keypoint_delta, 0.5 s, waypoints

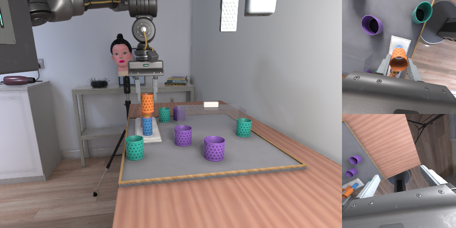R 71 -41 235, 0 100 0, -6 0 -100, 110. L -82 137 697, 1 100 0, -99 0 -16, 42. Camera 1094, 0 27 96, 100 1 0

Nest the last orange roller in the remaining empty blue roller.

R501501499499499500500499500 L497510510502500501493500499
